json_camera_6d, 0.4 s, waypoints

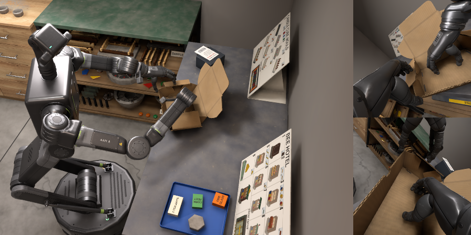R 25 -36 1678, 3 65 76, -8 -75 65, 65, tips 15 6 124, 21 86 126, 4 86 125, -12 86 122, -27 89 109. L -56 -158 1690, 33 60 73, -90 43 5, 81, tips 15 2 124, 21 -94 125, 4 -94 125, -13 -95 122, -28 -95 107. Base. Camera 1250, -2 -66 -75
{"right": {"position": [0.025, -0.036, 1.678], "rotation": [-0.997, 0.077, -0.031, -0.078, -0.752, 0.654], "gripper": 0.065, "thumb": [0.015, 0.006, 0.124], "index": [0.021, 0.086, 0.126], "middle": [0.004, 0.086, 0.125], "ring": [-0.012, 0.086, 0.122], "little": [-0.027, 0.089, 0.109]}, "left": {"position": [-0.056, -0.158, 1.690], "rotation": [0.283, 0.677, -0.679, -0.902, 0.429, 0.051], "gripper": 0.081, "thumb": [0.015, 0.002, 0.124], "index": [0.021, -0.094, 0.125], "middle": [0.004, -0.094, 0.125], "ring": [-0.013, -0.095, 0.122], "little": [-0.028, -0.095, 0.107]}, "base": [0.000, 0.000, 0.000]}

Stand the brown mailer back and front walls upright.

{"right": {"position": [0.024, -0.029, 1.684], "rotation": [-0.997, 0.072, -0.034, -0.077, -0.761, 0.644], "gripper": 0.063, "thumb": [0.015, 0.009, 0.124], "index": [0.021, 0.087, 0.126], "middle": [0.004, 0.086, 0.125], "ring": [-0.012, 0.086, 0.122], "little": [-0.027, 0.088, 0.109]}, "left": {"position": [-0.036, -0.157, 1.695], "rotation": [0.284, 0.677, -0.679, -0.902, 0.429, 0.050], "gripper": 0.080, "thumb": [0.014, 0.001, 0.124], "index": [0.021, -0.094, 0.125], "middle": [0.004, -0.094, 0.125], "ring": [-0.012, -0.094, 0.122], "little": [-0.028, -0.095, 0.107]}, "base": [0.000, 0.000, 0.000]}
